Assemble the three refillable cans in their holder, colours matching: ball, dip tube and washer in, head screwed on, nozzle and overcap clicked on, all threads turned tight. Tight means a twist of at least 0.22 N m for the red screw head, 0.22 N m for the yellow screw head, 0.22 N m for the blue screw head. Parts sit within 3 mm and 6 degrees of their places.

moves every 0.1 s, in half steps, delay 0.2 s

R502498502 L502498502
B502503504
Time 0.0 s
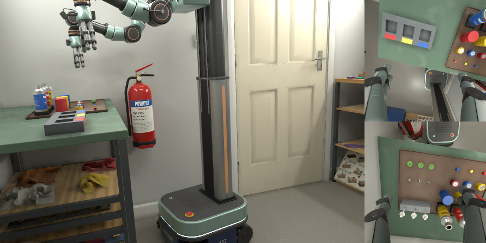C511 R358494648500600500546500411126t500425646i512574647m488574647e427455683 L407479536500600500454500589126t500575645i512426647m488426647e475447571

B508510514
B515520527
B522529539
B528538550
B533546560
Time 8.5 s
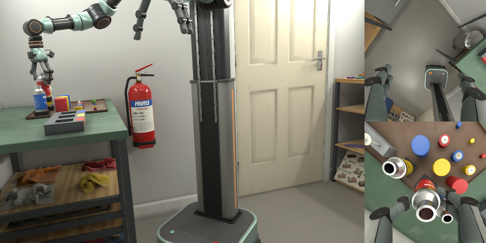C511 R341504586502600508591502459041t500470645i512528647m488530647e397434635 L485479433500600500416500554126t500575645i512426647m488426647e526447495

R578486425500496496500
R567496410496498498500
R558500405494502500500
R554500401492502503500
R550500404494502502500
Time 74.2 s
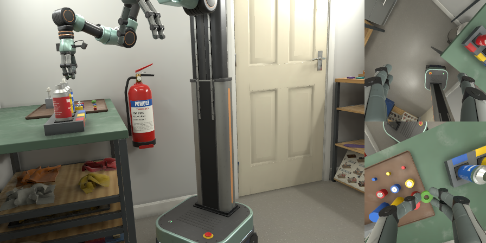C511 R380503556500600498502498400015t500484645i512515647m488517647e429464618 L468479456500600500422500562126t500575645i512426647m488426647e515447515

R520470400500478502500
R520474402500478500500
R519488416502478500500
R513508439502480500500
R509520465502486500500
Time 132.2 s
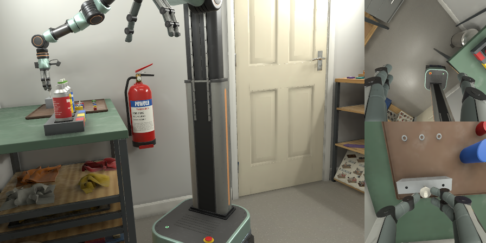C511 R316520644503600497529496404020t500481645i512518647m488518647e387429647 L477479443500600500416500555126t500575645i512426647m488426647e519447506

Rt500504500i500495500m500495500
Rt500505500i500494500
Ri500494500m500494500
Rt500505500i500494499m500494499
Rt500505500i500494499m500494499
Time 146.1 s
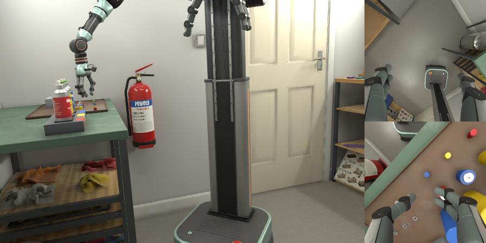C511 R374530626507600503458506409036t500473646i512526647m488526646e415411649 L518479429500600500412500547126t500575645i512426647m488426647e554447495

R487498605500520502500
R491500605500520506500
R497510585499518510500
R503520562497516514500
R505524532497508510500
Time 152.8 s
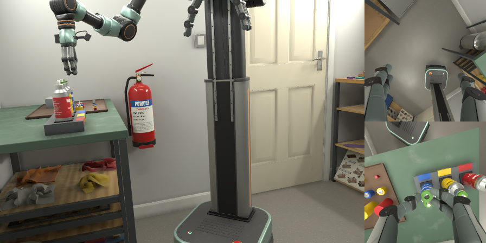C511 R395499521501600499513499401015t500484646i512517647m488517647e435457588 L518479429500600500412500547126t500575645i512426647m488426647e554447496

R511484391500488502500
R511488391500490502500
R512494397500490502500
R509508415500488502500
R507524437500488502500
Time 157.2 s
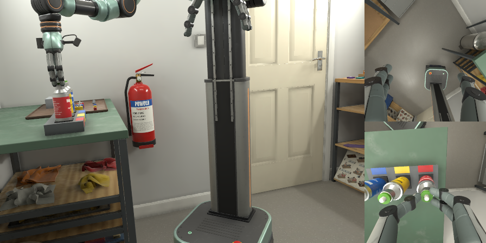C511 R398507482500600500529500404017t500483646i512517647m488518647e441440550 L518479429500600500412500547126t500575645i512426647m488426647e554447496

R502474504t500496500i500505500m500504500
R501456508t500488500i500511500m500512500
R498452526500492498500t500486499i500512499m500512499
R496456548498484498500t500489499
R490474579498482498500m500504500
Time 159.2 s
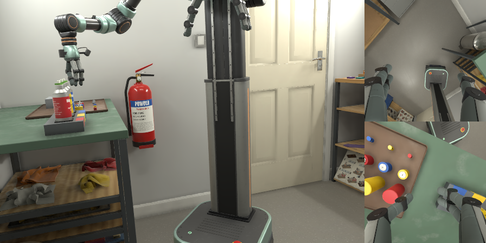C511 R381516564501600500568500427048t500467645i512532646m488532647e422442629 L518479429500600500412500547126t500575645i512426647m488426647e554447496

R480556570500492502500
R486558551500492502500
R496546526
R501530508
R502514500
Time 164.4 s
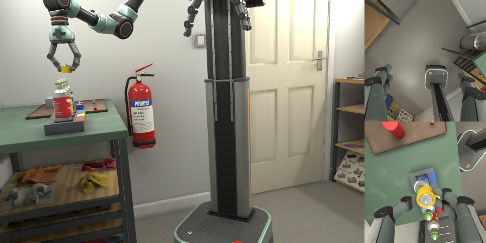C511 R390495520500600499599500516027t500477645i512522647m488522647e431454587 L518479429500600500412500547126t500575645i512426647m488426647e554447496

R514506425500466502500
R510520451500468502500
R506528475500478502500
R502530494500490500500
R500522502
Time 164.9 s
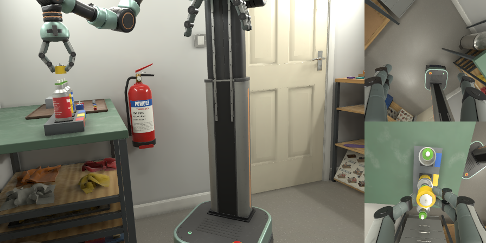C511 R392499502500600500589500545027t500477645i512522647m488522647e437451568 L518480429500600500412500547126t500575645i512426647m488426647e554447496

R502510502
hold
hold
hold
R500502502
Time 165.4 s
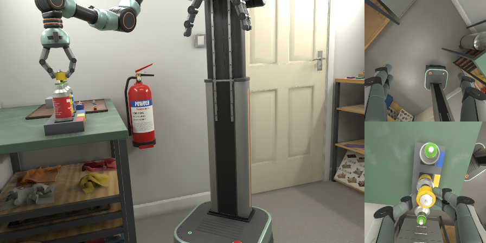C511 R392502502500600500589500545027t500477645i512522647m488522647e437452568 L518480429500600500412500547126t500575645i512426647m488426647e554447496

R500510504
R500518502
R500522502
R502514502
hold
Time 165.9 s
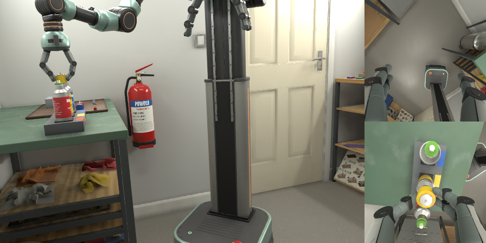C511 R392506502500600500589500545027t500477645i512522647m488522647e437452568 L518479429500600500412500547126t500575645i512426647m488426647e554447496

hold
hold
hold
R502498502500544502500
R500498502500588502500
R500498502498604500500
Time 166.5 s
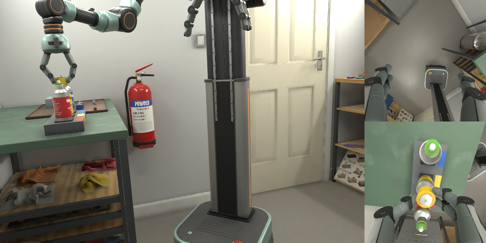C511 R392506502500600500594500533027t500477645i512522647m488522647e438452568 L518479429500600500412500547126t500575645i512426647m488426647e554447496

R500498504498606500500
R500498504500606500500
R500498502500604500500
R502498502500608500500
R502498504500606500500
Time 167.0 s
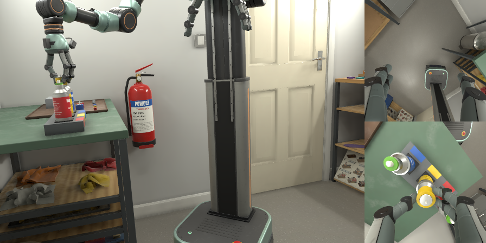C511 R392506503500600500574500433027t500477645i512522647m488522647e437452568 L518479429500600500412500547126t500575645i512426647m488426647e554447496

R502500504500606500500
R502498504500606500500
R502498504500606500500
R502498502500608500500
R502498502500608502500
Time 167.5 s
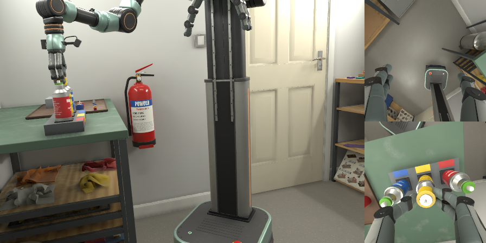C511 R392506503500600500495500400027t500477645i512522647m488522647e437452569 L518479429500600500412500547126t500575645i512426647m488426647e554447496

R502498502500606502500
R502498502498604500500
R502500502498606500500
R502498502500606500500
R504498502500608500500
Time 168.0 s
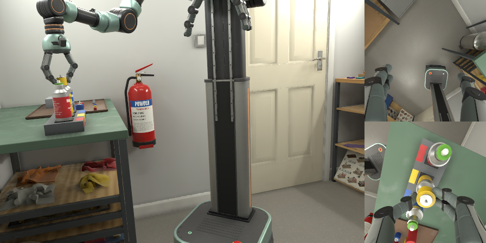C511 R392506503500600499409499459027t500477645i512522647m488522647e438452569 L518479429500600500412500547126t500575645i512426647m488426647e554447496

R502498502500604500500
R502498502500606500500
R502498502500604500500
R502498502500606500500
R502498500498606500500
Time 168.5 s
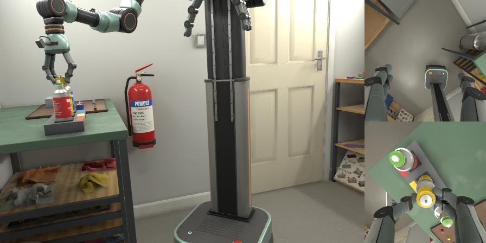C511 R392506503500600500411500545027t500477645i512522647m488522647e438452568 L518480429500600500412500547126t500575645i512426647m488426647e554447496

R502498500498606500500
R500498502500608500500
R500498502500608500500
R500498502500604500500t500520492i500486495
R502498500500600500500
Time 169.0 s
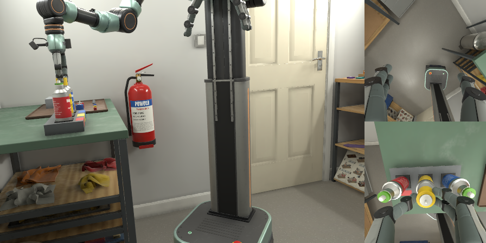C511 R392507502500600499489501599027t500477645i512521647m488522647e438452568 L518479429500600500412500547126t500575645i512426647m488426647e554447496

R502498502500560500500
R502498502500522500500
R502498502500504500500
hold
Rt500515495i500489497m500488496
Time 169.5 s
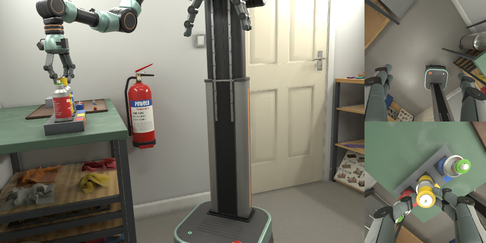C511 R392507502500600500536500593027t500477645i512522646m488522647e438452568 L518479429500600500412500547126t500575645i512426647m488426647e554447496

R502498502500496500500t500505499i500496499m500496499
R502498502500494500500t500499500i500501500m500501500
R502498502500492500500t500498500i500502500m500502500
R502498502500482500500t500497500i500503500m500503500
R502498502500448500500t500496500i500504500m500504500
R502498502498412500500t500496500i500504500m500504500
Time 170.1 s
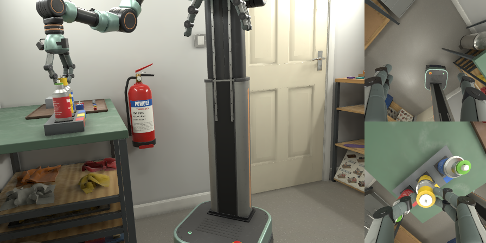C511 R392507502500600500530500595032t500475646i512524647m488524647e438452568 L518479429500600500412500547126t500575645i512426647m488426647e554447496

R502498502498396500500
R502498504500390500500t500499500
R502496504500390502500
R502496504500390502500
R502498504500390500500
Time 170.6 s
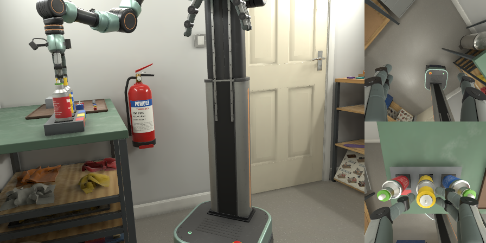C511 R392507502500600500448500585040t500471646i512528647m488528647e438452568 L518479429500600500412500547126t500575645i512426647m488426647e554447496

R502498504500390500500
R500498504500390500500
R500498504500390500500
R500498502500392500500
R502498502500388500500
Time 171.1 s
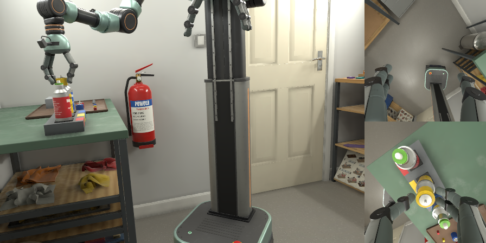C511 R392507503500600499401500490040t500471646i512528647m488528647e438452569 L518479429500600500412500547126t500575645i512426647m488426647e554447496

R502498502500390500500
R502498502500390500500
R500496502500388502500
R500496502500390502500
R500498502500392500500
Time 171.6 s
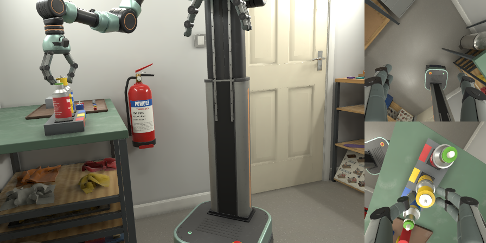C511 R392507503500600500450500414040t500471646i512528647m488528647e438452569 L518479429500600500412500547126t500575645i512426647m488426647e554447496

R500498502500392500500
R500498502500390500500
R502498500500390500500
R502496500500388500500
R502496500500390500500
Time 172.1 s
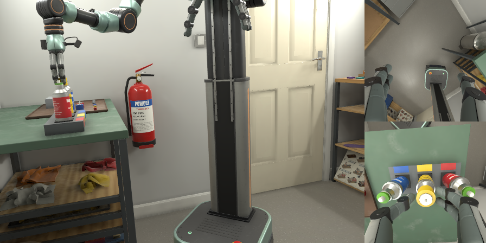C511 R392507503500600499547500412040t500471646i512528647m488528647e437452569 L518479429500600500412500547126t500575645i512426647m488426647e554447496

R502498502500390502500
R502498502500392502500
R502498502500390500500
R502498500500390500500
R502498500500390500500
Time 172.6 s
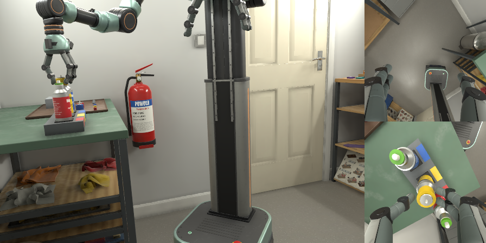C511 R392507502500600500600500495040t500471646i512528647m488528647e437452568 L518479429500600500412500547126t500575645i512426647m488426647e554447496

R504496502500398500500
R504496502500436500500
R502498502500476500500
hold
hold
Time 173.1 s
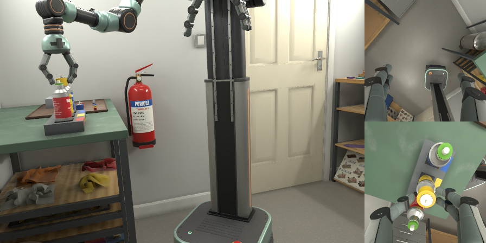C511 R392507502500600500573500568040t500471646i512528647m488528647e438452568 L518479429500600500412500547126t500575645i512426647m488426647e554447496

hold
hold
R502498504
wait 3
Rt500506500i500494500m500495500
hold
Rt500506500m500495500
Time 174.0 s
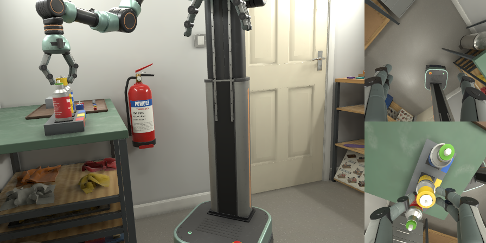C511 R392507502500600500573500569040t500471646i512528647m488528647e438452568 L518479429500600500412500547126t500575645i512426647m488426647e554447496

Rt500506500i500494500m500495500
Rt500501500i500499500m500498500
Rt500508497i500494498m500494498
Rt500515494i500488496m500489496
Rt500521491i500484494m500485494
R502498502500524502500t500520492m500485495
R502496502500566502500i500484495m500485495
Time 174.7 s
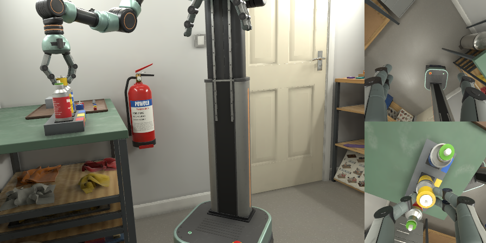C511 R392507502500600500573500569028t500477645i512522647m488522646e438452568 L518479429500600500412500547126t500575645i512426647m488426647e554447496

R500496502500592500500
R500496502498600500500
R500496504498604500500
R500496504500606500500
R500496504500604500500
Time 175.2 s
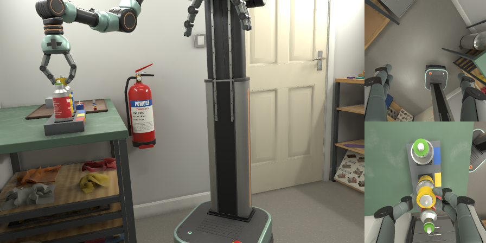C511 R392507502500600499600500506027t500478645i512522646m488522646e438452569 L518479429500600500412500547126t500575645i512426647m488426647e554447496

R502498502500602500500
R502498504500604500500
R502496504500604500500
R502498504500604500500
R502498502500604500500
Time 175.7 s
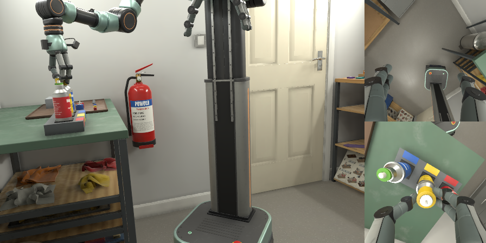C511 R392507503500600500561500421027t500478645i512522646m488522646e437452569 L518479429500600500412500547126t500575645i512426647m488426647e554447496

R504496502500604500500
R504496504500604500500
R502498504500602500500
R502498502500604500500
R504496502500604500500
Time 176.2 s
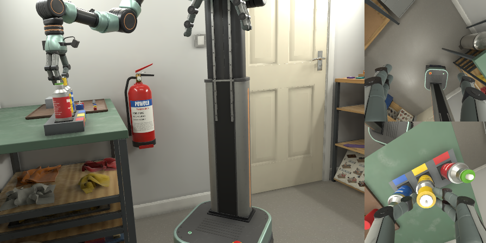C511 R392507503500600500469500405027t500478645i512522646m488522646e437452569 L518480429500600500412500547126t500575645i512426647m488426647e554447496

R504498502500604502500
R502498502500604502500
R502496502500604500500
R502498502500606500500
R502498502498604500500
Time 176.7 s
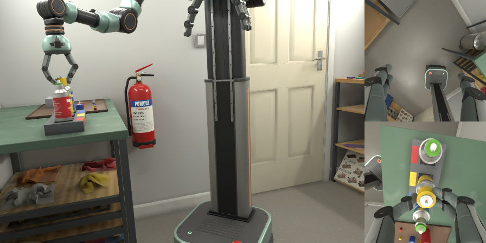C511 R392507503500600500402500481027t500478645i512522646m488522646e438452569 L518479429500600500412500547126t500575645i512426647m488426647e554447496

R502496502498602500500
R502496502500604500500
R502498500500604500500
R502498500500602500500
R502496502500604500500
